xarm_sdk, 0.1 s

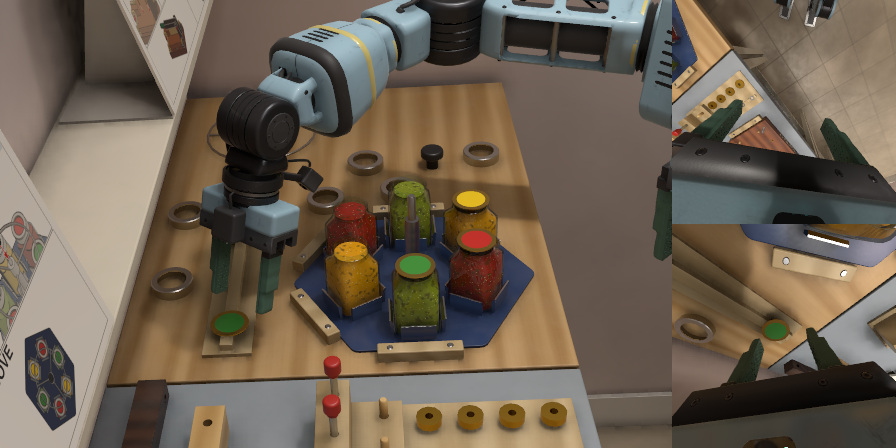R 613 -523 64, 30 6 -95, -19 98 0, 61. L 431 -32 252, 0 0 -100, 0 100 0, 110. Base. Camera 1119 285 805, -52 -64 -57, -74 66 -6
right.set_servo_cartesian([612.6, -522.8, 64.3, 180.0, 17.5, -169.0])
right.set_gripper_position(470)
left.set_servo_cartesian([430.8, -32.0, 252.1, -179.9, 0.1, -179.9])
left.set_gripper_position(850)
base.move(0.0, 0.0, 0.0)

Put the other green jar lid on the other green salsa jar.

right.set_servo_cartesian([625.3, -532.2, 51.1, 180.2, 20.1, -173.4])
left.set_servo_cartesian([430.9, -31.8, 252.1, -179.9, 0.1, -179.9])
base.move(-0.1, 0.0, 0.0)
